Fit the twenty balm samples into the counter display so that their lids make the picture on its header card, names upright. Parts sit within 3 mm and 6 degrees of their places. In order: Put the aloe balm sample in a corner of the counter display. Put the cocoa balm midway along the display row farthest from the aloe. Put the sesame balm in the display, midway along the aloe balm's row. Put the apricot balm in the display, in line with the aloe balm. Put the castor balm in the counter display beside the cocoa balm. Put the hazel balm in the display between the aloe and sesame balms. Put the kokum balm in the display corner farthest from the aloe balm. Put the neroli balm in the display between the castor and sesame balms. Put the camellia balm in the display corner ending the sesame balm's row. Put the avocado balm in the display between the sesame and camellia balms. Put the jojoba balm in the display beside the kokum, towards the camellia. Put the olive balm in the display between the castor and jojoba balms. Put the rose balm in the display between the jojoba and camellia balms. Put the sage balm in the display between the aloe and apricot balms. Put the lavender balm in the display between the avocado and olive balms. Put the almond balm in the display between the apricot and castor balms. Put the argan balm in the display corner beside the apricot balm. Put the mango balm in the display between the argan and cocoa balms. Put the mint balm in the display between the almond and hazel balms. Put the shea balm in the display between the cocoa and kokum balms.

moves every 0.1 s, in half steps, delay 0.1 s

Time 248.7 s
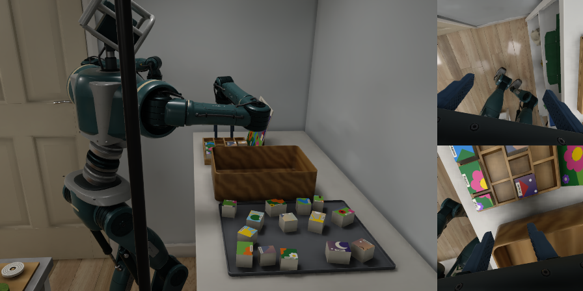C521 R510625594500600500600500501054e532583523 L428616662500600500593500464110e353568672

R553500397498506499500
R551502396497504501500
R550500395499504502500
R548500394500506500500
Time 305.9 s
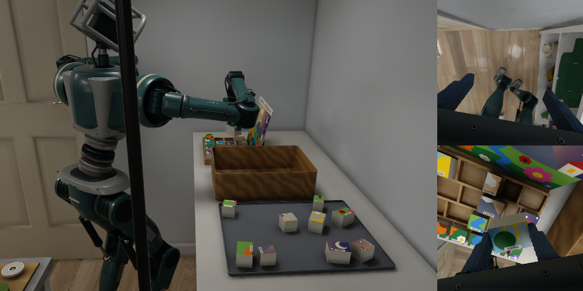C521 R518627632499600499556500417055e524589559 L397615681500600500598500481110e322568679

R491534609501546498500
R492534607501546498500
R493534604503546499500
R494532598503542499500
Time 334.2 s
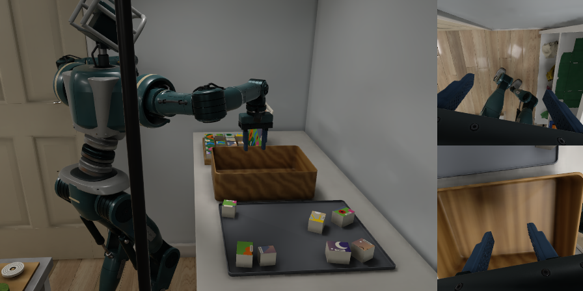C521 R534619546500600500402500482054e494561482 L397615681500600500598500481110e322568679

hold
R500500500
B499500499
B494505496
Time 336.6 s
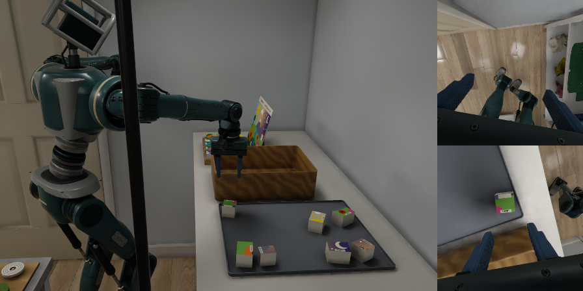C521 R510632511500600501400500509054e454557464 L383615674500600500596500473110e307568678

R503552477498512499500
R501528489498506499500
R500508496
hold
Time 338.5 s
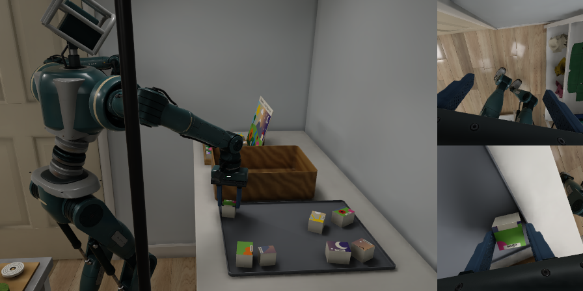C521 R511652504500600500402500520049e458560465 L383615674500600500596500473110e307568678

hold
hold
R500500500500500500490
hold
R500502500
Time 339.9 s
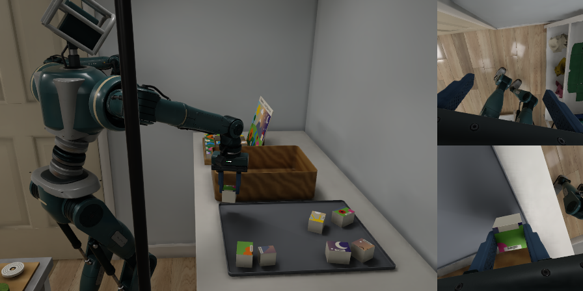C521 R511637506500600500401500512041e453558463 L383615674500600500596500473110e307568678

R498424572500454500500
R496450594499454502500
R495476609499454502500
R496494616500454500500
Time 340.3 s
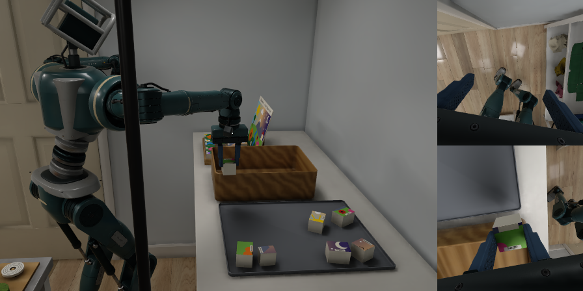C521 R510620520500600500402500481041e458559465 L383615674500600500596500473110e307568678

R496502616500454500500
R494502615500454500500
R494500615502454501500
R496500616502454501500
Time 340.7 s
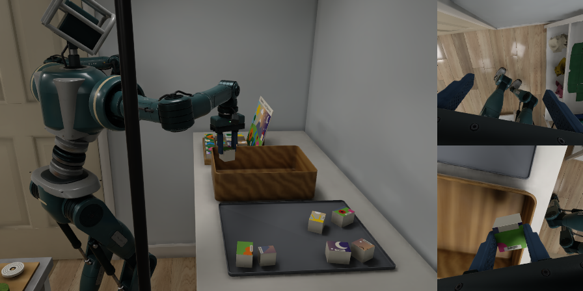C521 R509619544500600499414500449041e476567477 L383615674500600500596500473110e307568678

R496500616500454500500
R494500615500454500500
R494500615503454499500e551544608
R494502615503454499500e541532607
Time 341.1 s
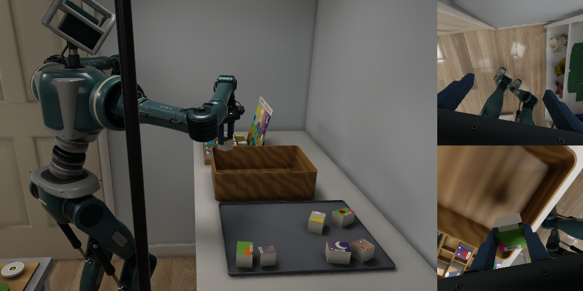C521 R508619569499600499436499423041e492581497 L383615674500600500596500473110e307568678

R494500615500454500500e534522617
R494502615500456500500e525508613
R496512612501456498500e515502605
R496528603501454498500
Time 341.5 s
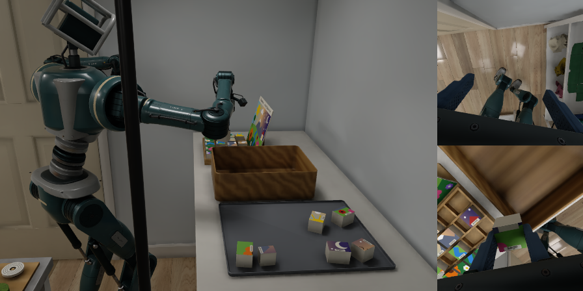C521 R506619596500600500468499405041e500586527 L383615675500600500596500473110e307568679

R497558579500456500500
R497580552502458501500
R499578529502466501500
R499558515501476498500
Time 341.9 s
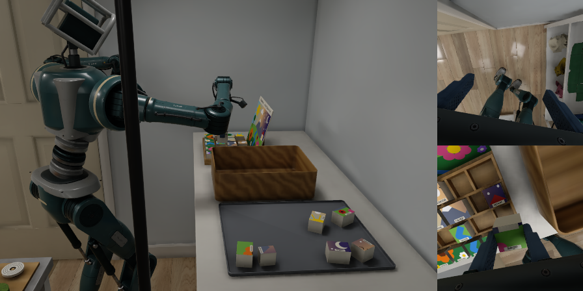C521 R505630610499600499496499400041e499589537 L383616675500600500596500473110e307568679

R500530509501488498500
hold
hold
hold
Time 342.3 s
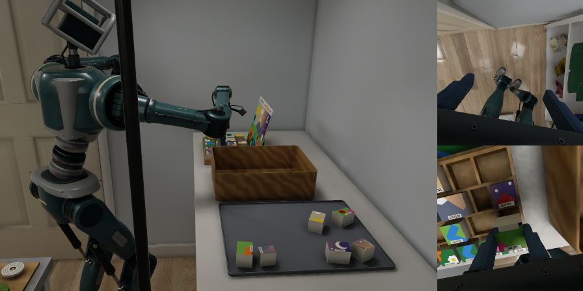C521 R505638613500600500508500400041e499592538 L383615675500600500596500473110e307568678

hold
R503512499
R504524500
R503532499
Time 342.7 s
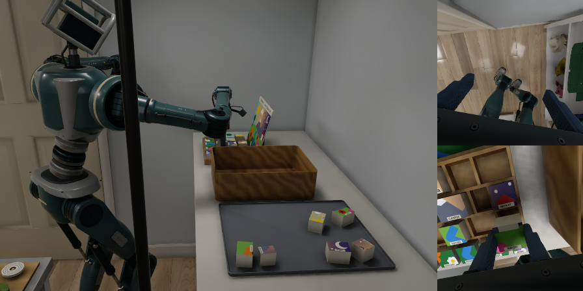C521 R506639612500600500507500400041e498592538 L383615674500600500596500473110e307568678

R500532500
R500528500
R500524500
R500524500
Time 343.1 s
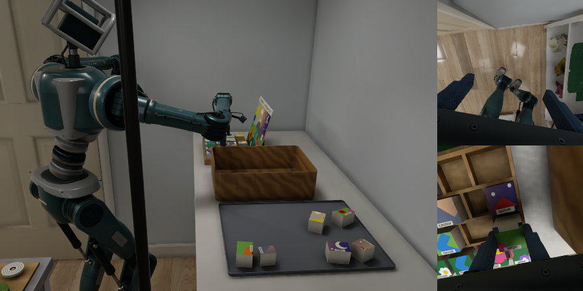C521 R506646612500600500507500400041e498595538 L383615675500600500596500473110e307568678

R500526500
R500520500
R500512500
hold
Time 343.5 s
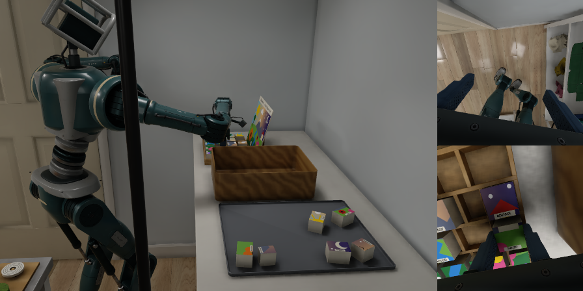C521 R506650612500600500507500400041e497597538 L383615675500600500596500473110e307568678

R500502500
hold
hold
R500500500500500500509
hold
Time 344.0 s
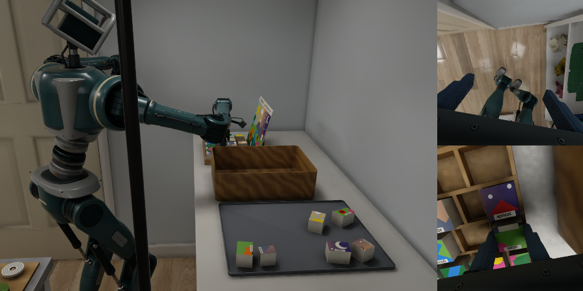C521 R506651612500600500507500400045e497597538 L383615674500600500596500473110e307568678

hold
hold
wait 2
R500474500
R499446497
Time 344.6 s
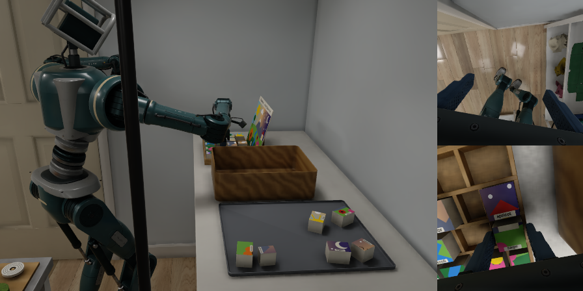C521 R506650612500600500507500400050e497597538 L383615674500600500596500473110e307568678

R502418487
R502406474500502500518
R503408453500504500500
R506426429
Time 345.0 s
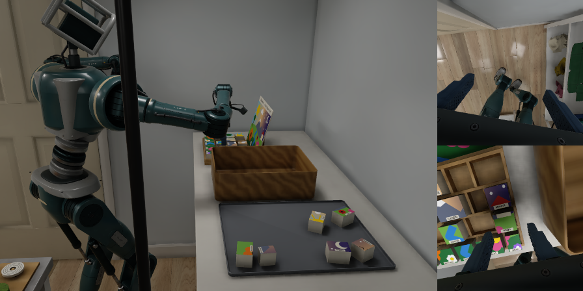C521 R506633609500600500506500400058e499591535 L383615675500600500596500473110e307568678

R509458409499504502500
R509486395
R508500390
R508500388500502500500
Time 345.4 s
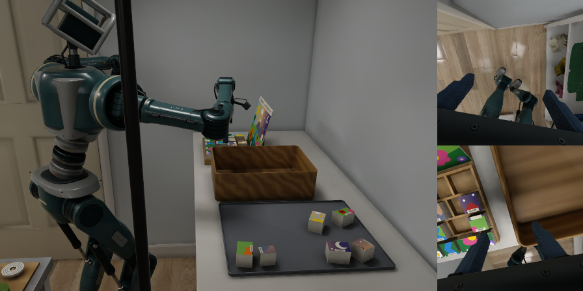C521 R508625589500600500504500400068e499586519 L383616674500600500596500473110e307568678

R508500388500504500500
R508500388
R508500388497502501500
R508500388497504501500
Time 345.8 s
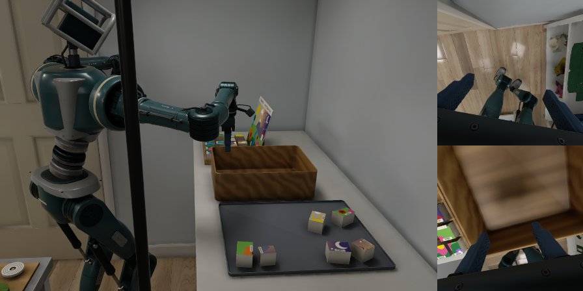C521 R510625565500600501502501400068e491580495 L383615674500600500596500473110e307568678

R508500390
R508500388500502500500e427454422
R510500389500502500500
R510500389500504500500
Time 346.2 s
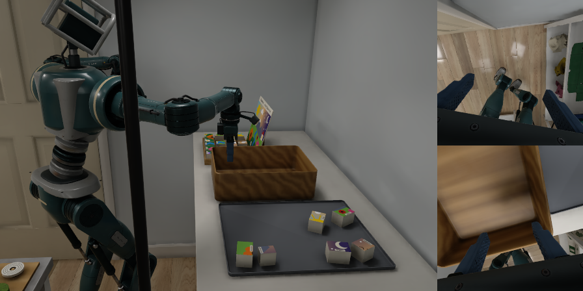C521 R512625542500600500500500400068e477569478 L383616674500600500596500473110e307568678

R508500388
R508500388500502500500
R508506390500504500500e439480470
R509512391e444486474
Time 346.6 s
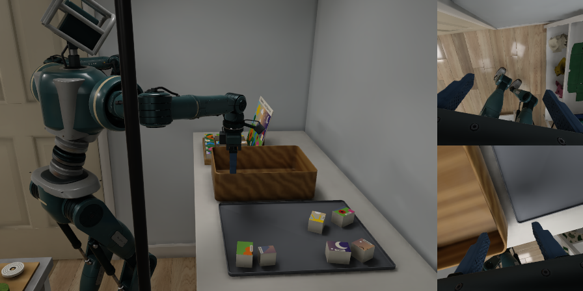C521 R514626515500600501497501400068e458560465 L383615674500600500596500473110e307568678

R509520391e453488481
R509526391497502501500e459492484
R508528393497504501500e468496489
R508530393e474504489
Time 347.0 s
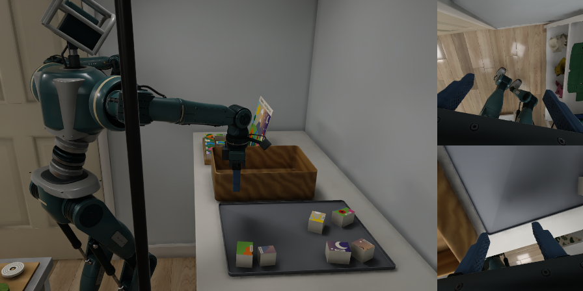C521 R516631493500600500495500400068e449559462 L383616674500600500596500473110e307569678

R508530393500504500500
R508530393
R508528393498502499500
R508528394498502499500
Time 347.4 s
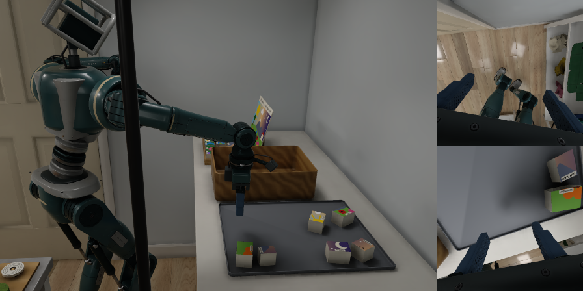C521 R517637473499600501493501400068e447560460 L383615674500600500596500473110e307568678

R509528397498504499500e504522497
R508526403e510526498
R506520425500502500500
R503514448
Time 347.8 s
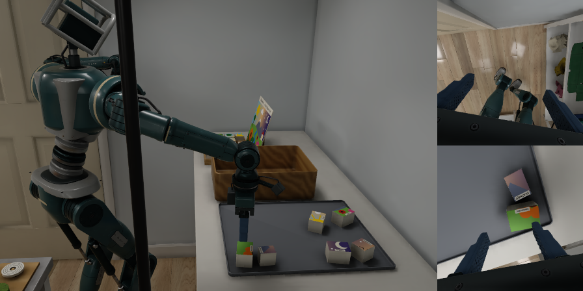C521 R519642452500600500491500400068e447564460 L383615674500600500596500473110e307568678

R503508472
hold
hold
hold
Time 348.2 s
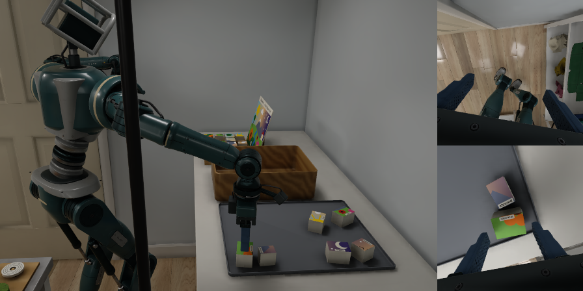C521 R520644446500600500491500400068e449566460 L383615674500600500596500473110e307568678

R502512501500502500500
R502524501
R503530504500502500500
R501528503498502499495
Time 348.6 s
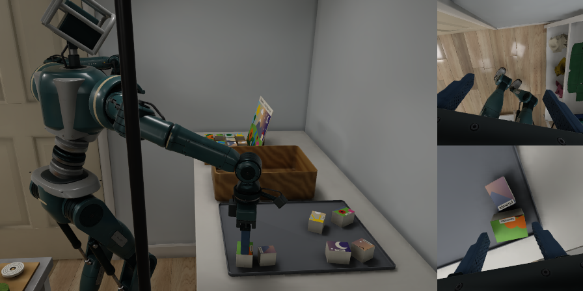C521 R520647447500600500490500400068e450567460 L383615674500600500596500473110e307568678

R500520500
R500512500500500500500
hold
R500502500
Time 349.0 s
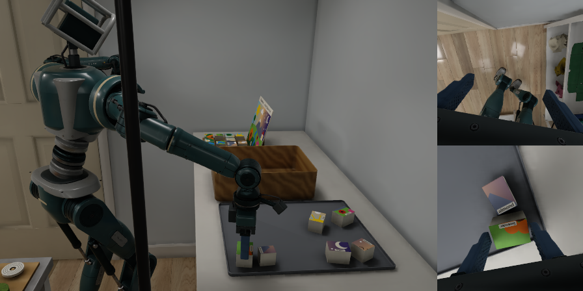C521 R520651447500600500489500401063e451568461 L383615674500600500596500473110e307568678

hold
R500500500500500500490
R500500500
hold
hold
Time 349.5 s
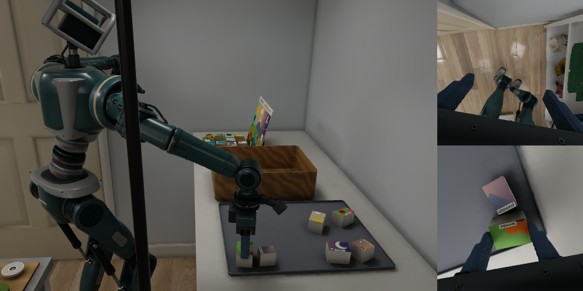C521 R520651447500600500489500401055e451568461 L383615674500600500596500473110e307568678

hold
hold
R500474500
R501446503500498500500e486482497
R497422519500490500500e478474496
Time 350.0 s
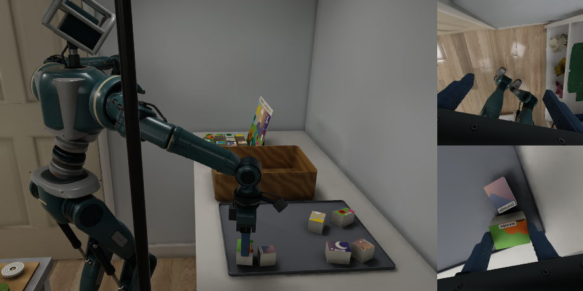C521 R520647447500600500490500401055e451567461 L383615674500600500596500473110e307568678

R497416543500478500500e475468497
R495432573500464500500e477470497
R492454597500454500500e483480498
R491468609499450502500
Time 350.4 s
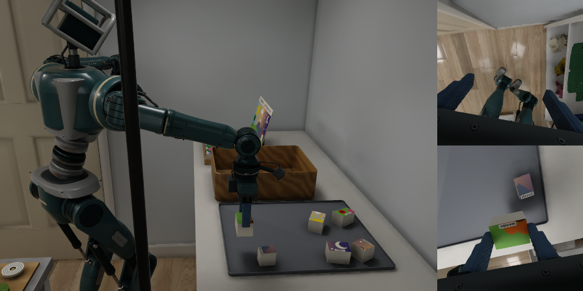C521 R519631461500600500514500401055e445561460 L383615675500600500596500473110e307568679

R492470612499450502500
R492472612502450501500
R492472610502450501500
R492470610502450501500e523504507
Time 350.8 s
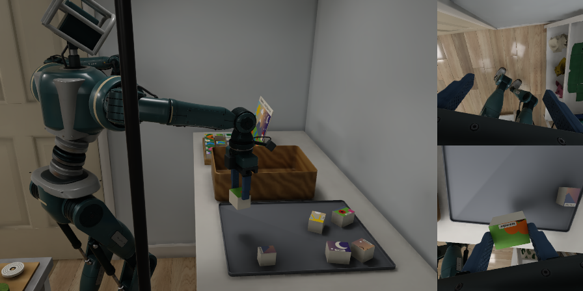C521 R517625484500600499549499413055e446558461 L383615674500600500596500473110e307568679

R492470612502450501500e531510509
R492472612502450501500e540510513
R492474612502450501500e549512518
R492480612500450500500e559518525
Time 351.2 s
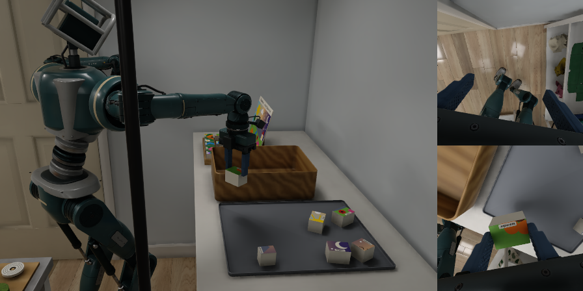C521 R515619505500600500574500433055e452559462 L383615674500600500596500473110e307568678

R492488612500450500500
R491496614502450501500
R492498615502450501500
R492500615500450500500
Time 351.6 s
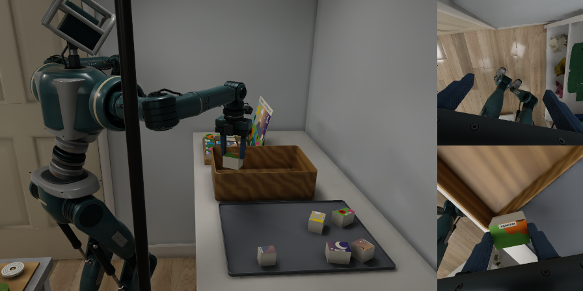C521 R513617532500600500595500469055e469565471 L383615674500600500596500473110e307568678

R492500615500450500500
R490502615500450500500
R490502615500450500500
R491500614502450501500
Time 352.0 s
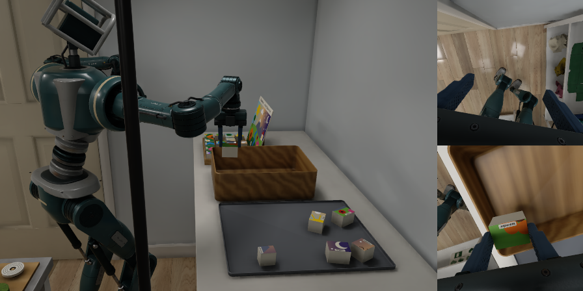C521 R511617553500600499600500501055e482572482 L383615674500600500596500473110e307568678

R492500615502450501500e559542601
R492500615500450500500e551534608
R492500616500450500500
R490500615500450500500
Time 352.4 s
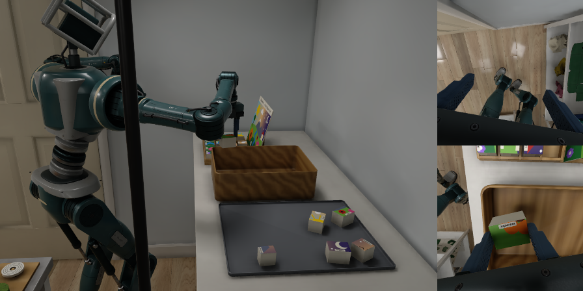C521 R509617577500600500593500537055e494581503 L383615674500600500596500473110e307568678

R491502614500450500500e524508610
R491504614500450500500e516492604
R491506614503450499500e508484600
R492518612503450499500e501486597
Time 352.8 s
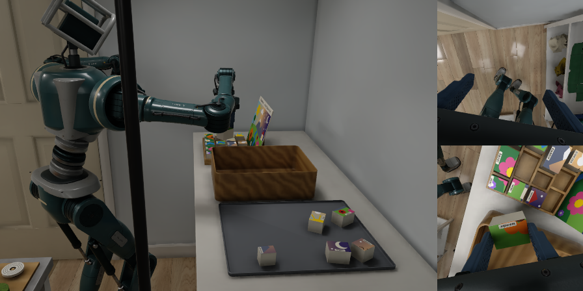C521 R507618601500600499573501568055e500584527 L383615674500600500596500473110e307568678

R492530610500448500500e492498601
R492538607500448500500
R492540607502450501500
R492542606503450499500
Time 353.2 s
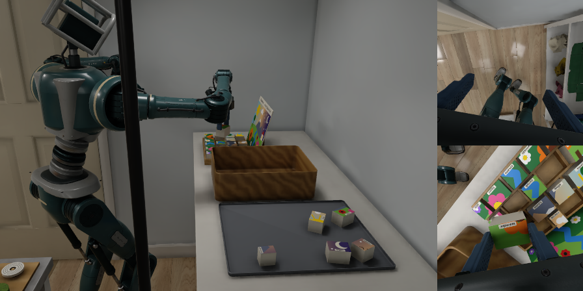C521 R505624625500600499543501590055e499583549 L383615675500600500596500473110e307568678

R492542606503450499500
R493540604501452498500
R494536598500456500500
R495530578500464500500
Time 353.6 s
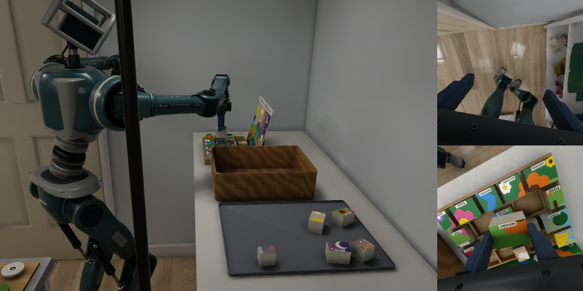C521 R503633649500600499505501600055e487583576 L383615675500600500596500473110e307568679

R496522554503474499500
R499512529503486499500
hold
hold
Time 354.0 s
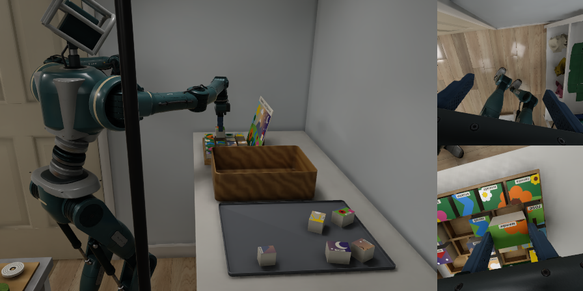C521 R503636656500600500492500600055e480583585 L383615674500600500596500473110e307568679

hold
hold
R496512498
R494522499500502500500
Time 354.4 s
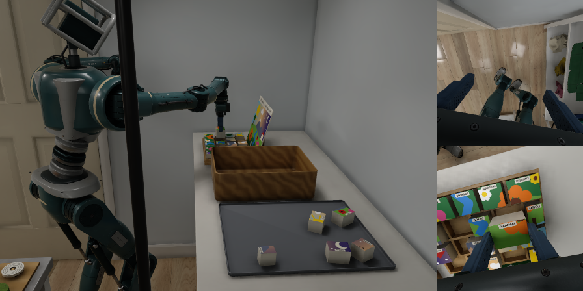C521 R503636656500600500493500600055e480583585 L383615674500600500596500473110e307568678

R494530499
R498530499
R500528500
R500522500
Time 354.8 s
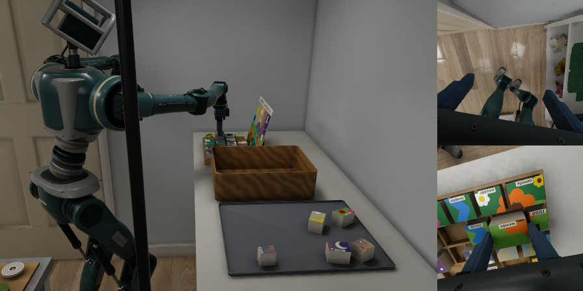C521 R502642656500600500493500600055e480586584 L383615675500600500596500473110e307568678

R500518500
R500514500
R500510500
R500508500
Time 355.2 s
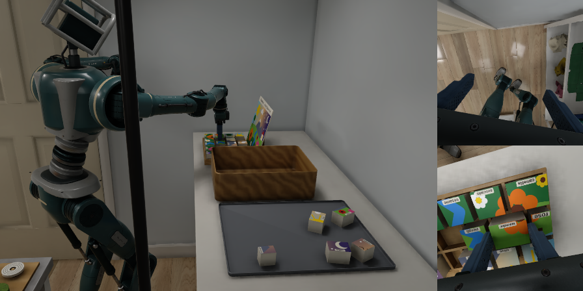C521 R502646656500600500494500600055e479588584 L383615675500600500596500473110e307568678

hold
hold
hold
R500500500500500500509
hold
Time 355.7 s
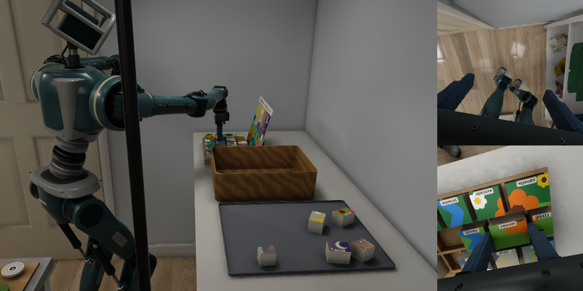C521 R502646656500600500494500600055e479588585 L383615674500600500596500473110e307568678

hold
hold
hold
hold
R499474497
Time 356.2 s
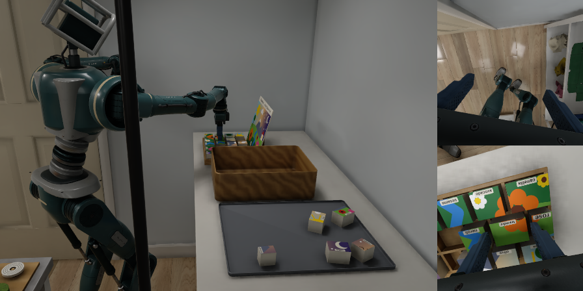C521 R502646656500600500494500600064e479588585 L383615674500600500596500473110e307568678

R501450489500506500500
R507440459500528500500
R513448424500554500490
R516460401502566501500
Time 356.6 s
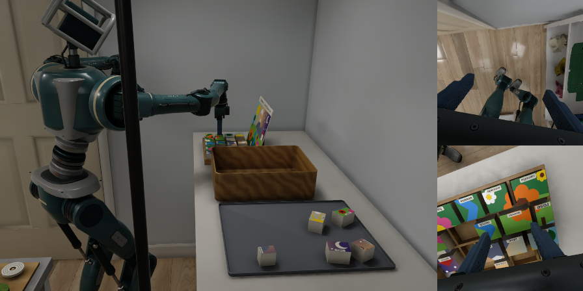C521 R503637651500600500507500600064e484585580 L383616675500600500596500473110e307568678

R516470392501570503500
R515474389499570502500
R517474390499570502500
R517476390499570502500
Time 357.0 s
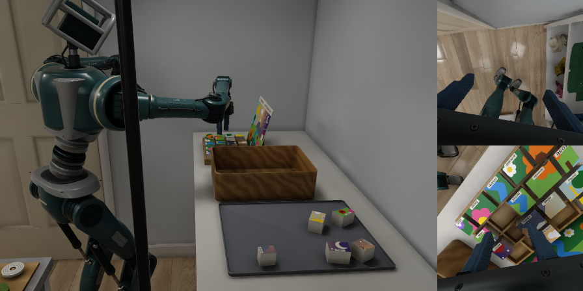C521 R507629626500600501559499581054e498585551 L383616675500600500596500473110e307568678

R517478390499570502500
R515482389499570502500
R516488387499570502500
R517494388497570501500
